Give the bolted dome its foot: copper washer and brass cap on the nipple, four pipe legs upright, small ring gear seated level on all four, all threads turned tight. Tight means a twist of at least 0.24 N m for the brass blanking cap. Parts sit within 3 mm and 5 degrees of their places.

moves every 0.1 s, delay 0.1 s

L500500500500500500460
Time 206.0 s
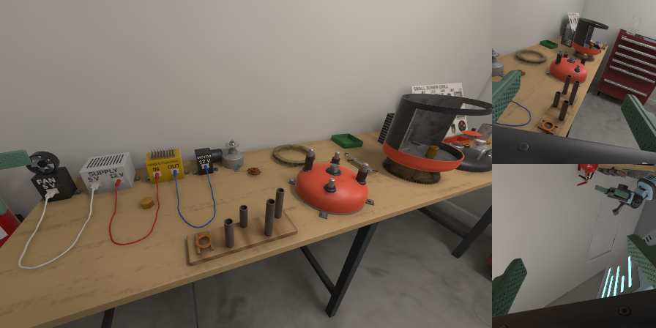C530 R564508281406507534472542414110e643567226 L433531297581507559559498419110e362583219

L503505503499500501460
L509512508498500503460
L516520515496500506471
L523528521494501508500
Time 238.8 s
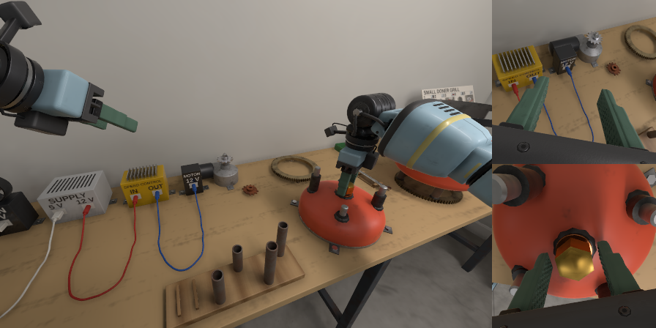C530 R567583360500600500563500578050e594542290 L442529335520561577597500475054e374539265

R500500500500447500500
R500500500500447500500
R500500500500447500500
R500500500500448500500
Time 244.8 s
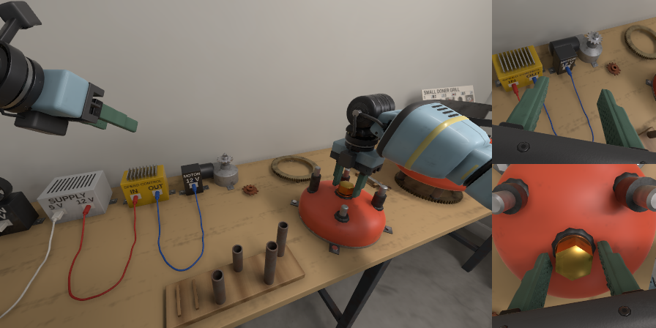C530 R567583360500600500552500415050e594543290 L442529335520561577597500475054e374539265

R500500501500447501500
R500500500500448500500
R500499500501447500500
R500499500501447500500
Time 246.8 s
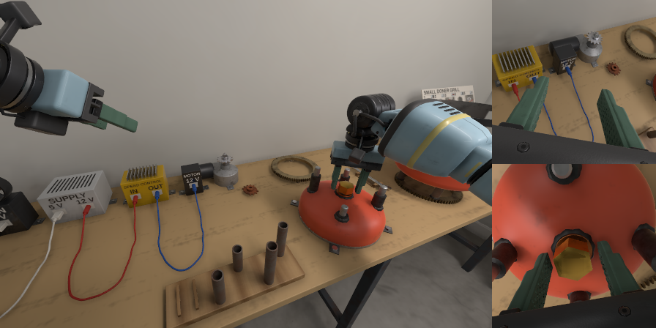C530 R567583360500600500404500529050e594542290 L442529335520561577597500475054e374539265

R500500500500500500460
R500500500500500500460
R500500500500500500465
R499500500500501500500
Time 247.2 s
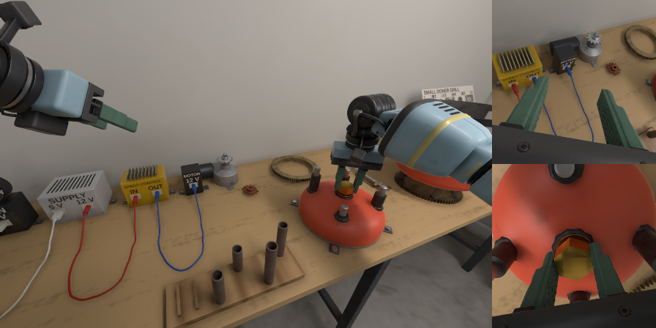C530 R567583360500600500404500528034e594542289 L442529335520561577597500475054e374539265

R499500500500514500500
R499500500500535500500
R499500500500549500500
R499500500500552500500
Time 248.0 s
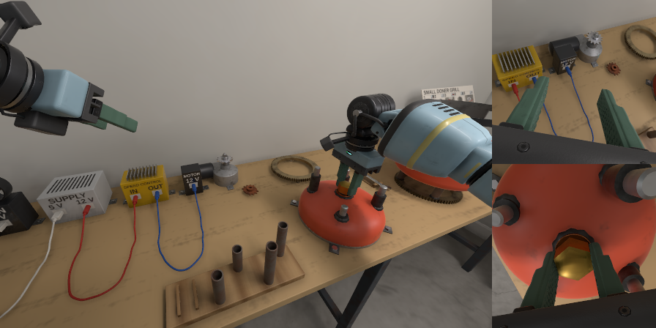C530 R567583360500600500478500598034e594542289 L442529335520561577597500475054e374539265

R499500500500553500500
R499500500500552500500
R499500500500552500500
R499500500500553500500
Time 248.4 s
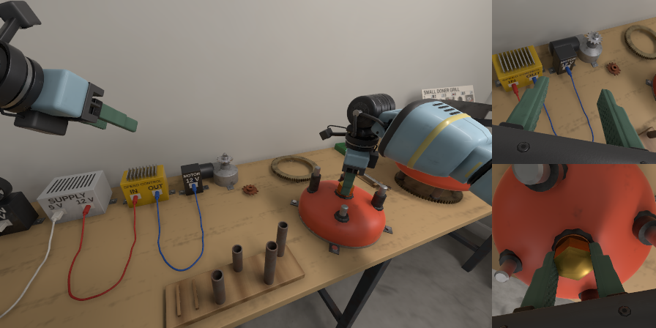C530 R567583360500600500555500584033e594542289 L442529335520561577597500475054e374539265

R499500500500553500500
R499500500500553500500
R499500500500553500500
R499500500500553500500
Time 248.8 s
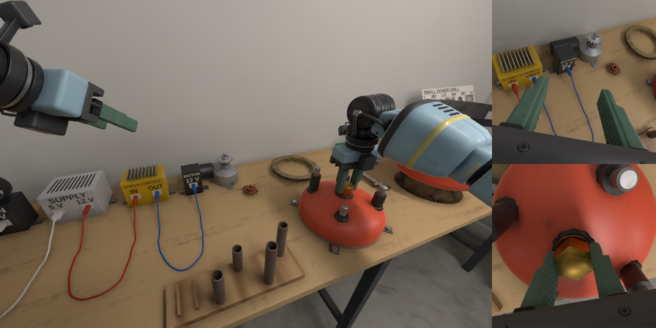C530 R567583360500600500598500518033e594542290 L442529335520561577597500475054e374539265

R499500500500553500500
R499500500500553500500
R499500500500552500500
R499500500500552500500
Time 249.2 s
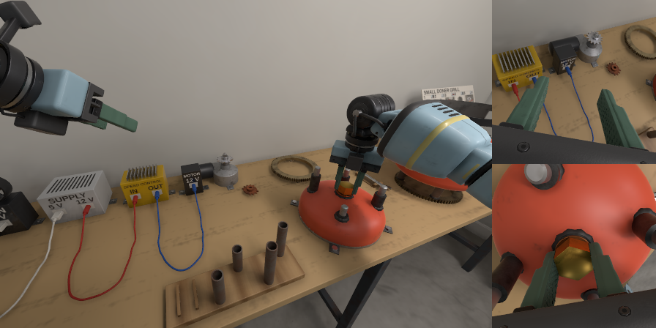C530 R567583360500600500587500450033e594543290 L442529335520561577597500475054e374539265

R499500500500553500500
R499500500500553500500
R499500500500553500500
R499500500500553500500
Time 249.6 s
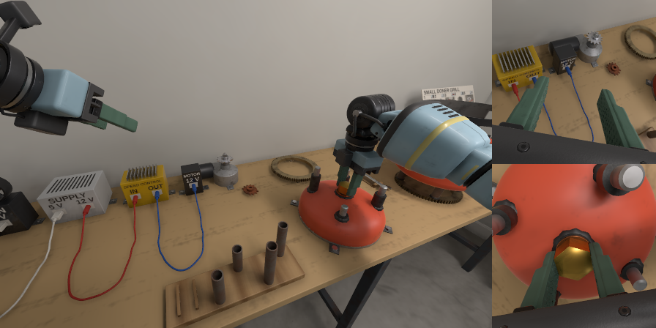C530 R567584360500600500514500401033e594544290 L442529335520561577597500475054e374539265

R499500500500553500500
R499500500500552500500e500498500
R499500500500539500500
R499500500500518500500
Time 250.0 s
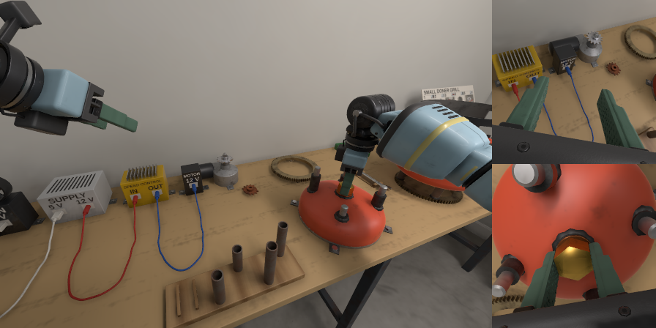C530 R567584360500600500439500421034e594544290 L442529335520561577597500475054e374539265

hold
hold
R499500500500499500517
hold
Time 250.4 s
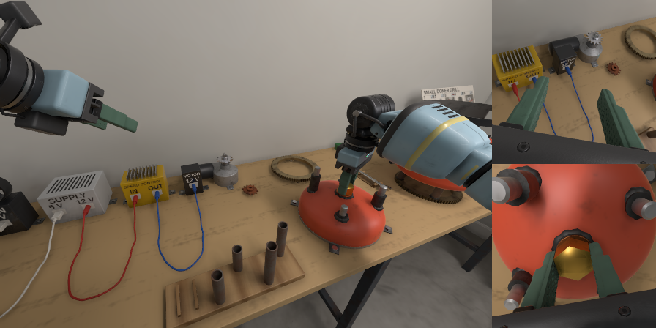C530 R567584360500600500427500432034e594544290 L442529335520561577597500475054e374539265

hold
hold
R501500500500495500500
R501500500500476500500
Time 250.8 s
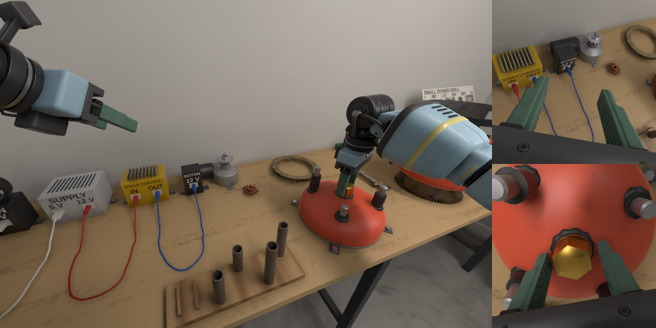C530 R567584360500600500428500431051e594544290 L442529335520561577597500475054e374539265

R500500500500457500500
R500500500500448500500
R500500500500447500500
R500500500500447500500
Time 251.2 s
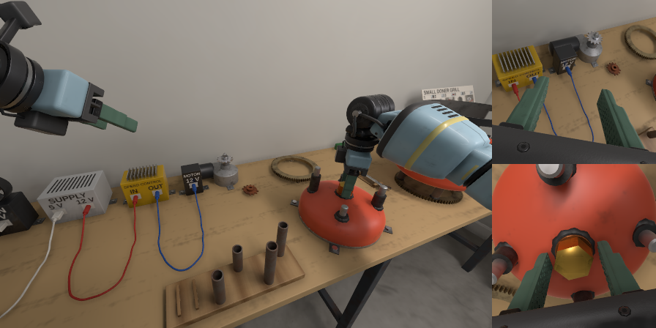C530 R567584360500600500474500403051e594543290 L442529335520561577597500475054e374539265

R500500500500447500500
R500500500500448500500
R500500500500448500500
R500500500500447500500
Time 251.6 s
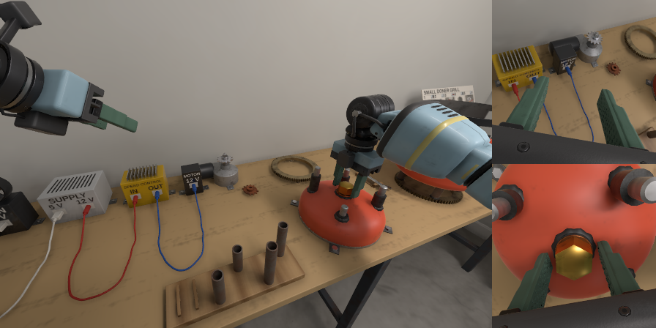C530 R567584360500600500552500415051e594543290 L442529335520561577597500475054e374539265

R500500500500447500500
R500500500500447500500
R500500500500448501500
R500500500500448501500
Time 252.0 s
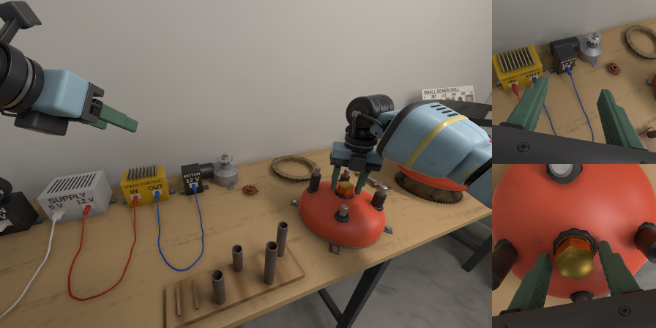C530 R567584360500600500598500479051e594543290 L442529335520561577597500475054e374539265

R501500500500447500500
R500500500500447500500
R500500500500447500500
R500500500500447500500
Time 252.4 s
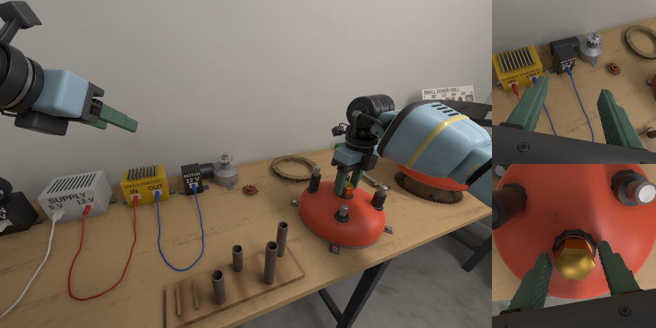C530 R567584360500600500583500555051e594542290 L442529335520561577597500475054e374539265

R500500500500448500500
R500500500500448500500
R500500500500447500500
R500500500500447501500
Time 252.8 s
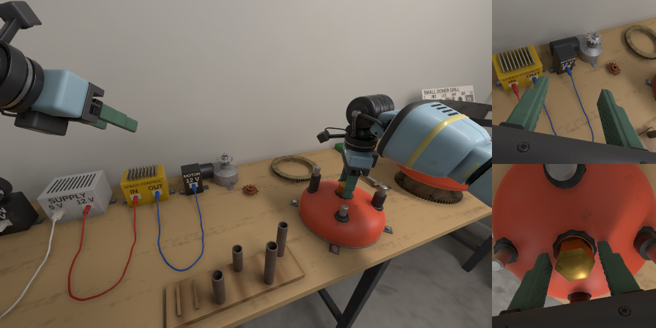C530 R567584360500600500518500598051e594542290 L442529335520561577597500475054e374539265

R500500500500447501500
R500500500500448500500
R500500500500447500500
R500500500500447500500
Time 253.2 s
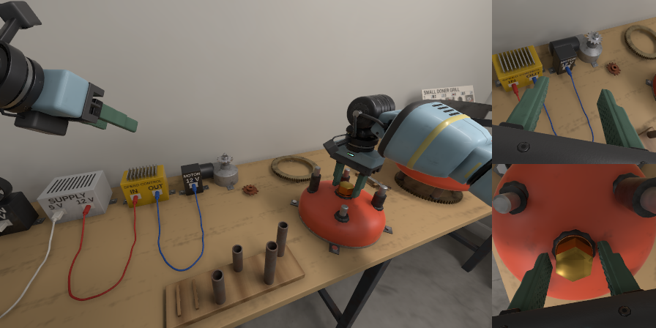C530 R567584360500600500441500581051e594542290 L442529335520561577597500475054e374539265

R500500500500452500500
R500500500500472500500
hold
R500500500500499500500
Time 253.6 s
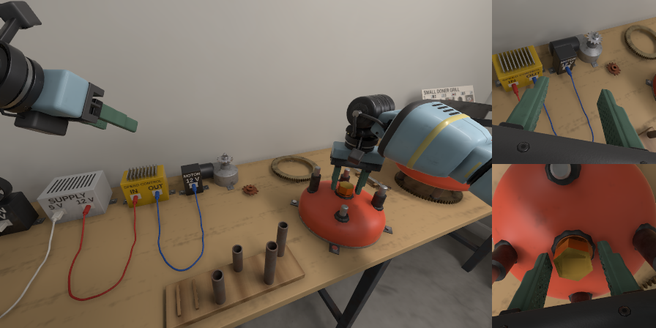C530 R567584360500600500404500529051e594542289 L442529335520561577597500475054e374539265

R500500500500500500460
R500500500500500500460
R500500500500500500460
R500500500500500500465
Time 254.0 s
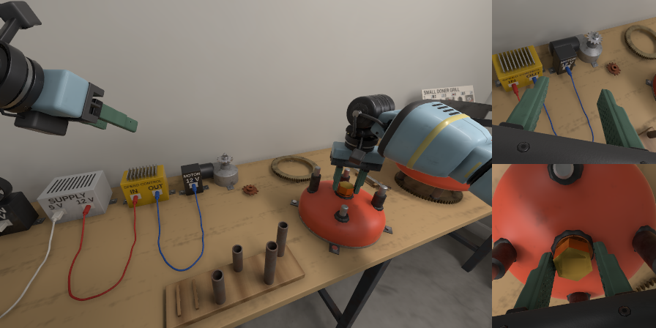C530 R567584360500600500404500528035e594542289 L442529335520561577597500475054e374539265

hold
hold
R499500500500505500500
R499500500500525500500
R499500500500544500500
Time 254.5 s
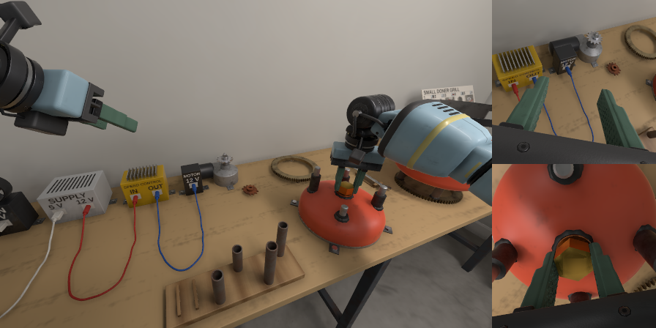C530 R567584360500600500405500531033e594542289 L442529335520561577597500475054e374539265

R499500500500551500500
R499500500500552500500
R500500500500552500500
R500500500500553500500
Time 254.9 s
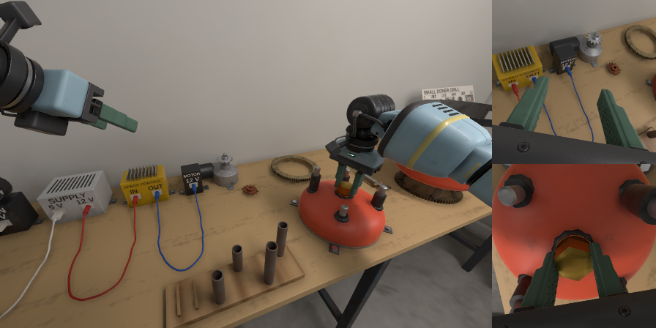C530 R567584360500600500449500586033e594542290 L442529335520561577597500475054e374539265

R500500500500553500500
R499500500500553500500
R499500500500553500500e500497500
R499500500500553500500
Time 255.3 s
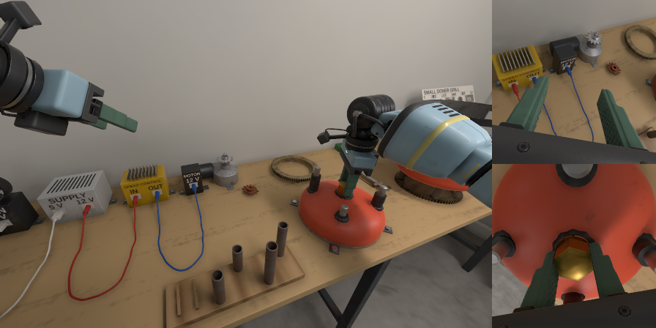C530 R567584360500600500527500596033e594543290 L442529335520561577597500475054e374539265

R500500500500552500500
R500500500500552500500
R499500500500553500500
R499500500500553500500
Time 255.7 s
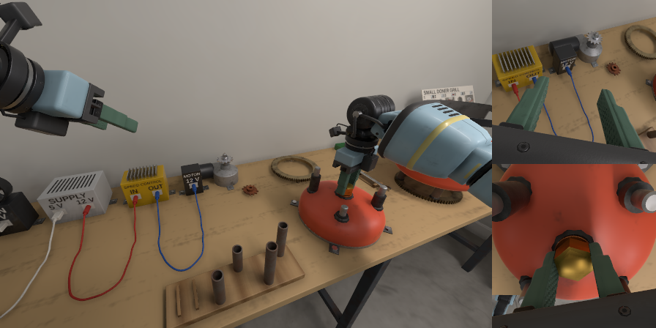C530 R567584361500600500588500548033e594542289 L442529335520561577597500475054e374539265

R499500500500553500500
R499500500500553500500
R499500500500552500500
R499500500500552500500
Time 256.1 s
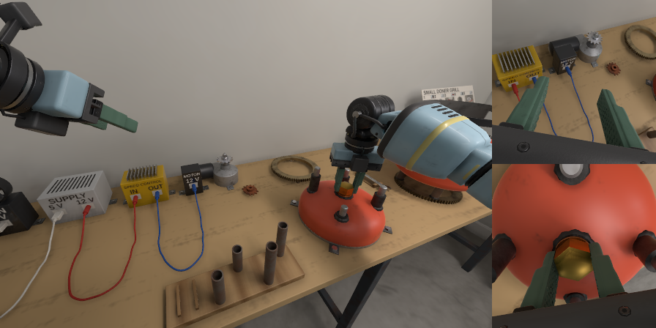C530 R567584361500600500595500469033e594543290 L442529335520561577597500475054e374539265

R499500500500553500500
R499500500500553500500
R499500500500553500500
R499500500500552500500
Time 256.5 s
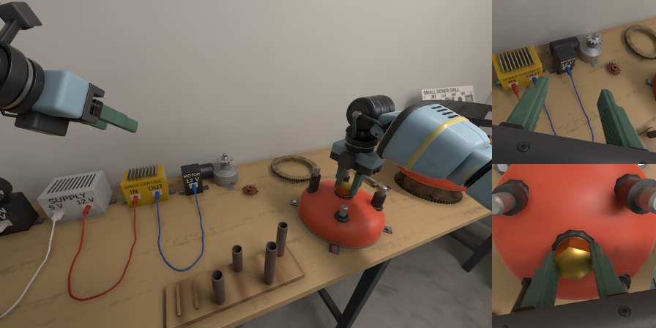C530 R567584361500600500543500410033e594544290 L442529335520561577597500475054e374539265

R499500500500552500500
R499500500500553500500
R499500500500553500500
R499500500500548500500
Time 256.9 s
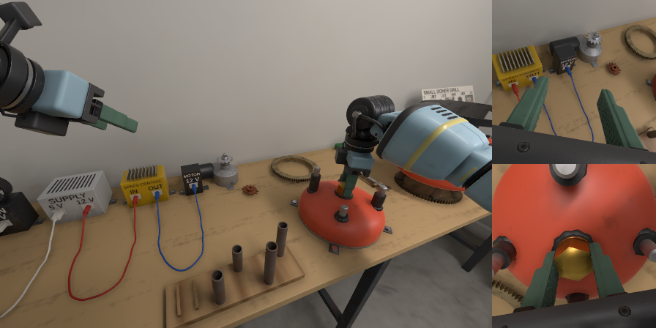C530 R567584360500600500465500406033e594544290 L442529335520561577597500475054e374539265

R499500500500528500500
R499500500500509500500
hold
hold
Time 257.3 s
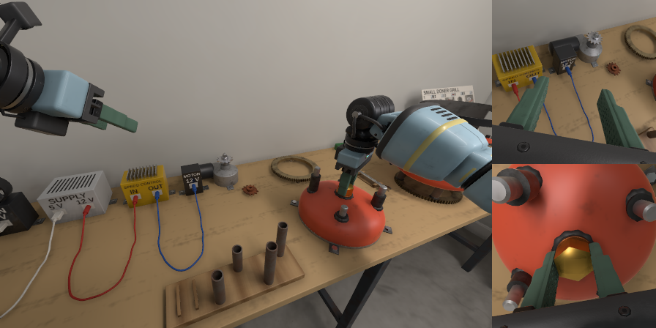C530 R567584360500600500428500431033e594545290 L442529335520561577597500475054e374539265

R499500500500500500517
hold
hold
hold
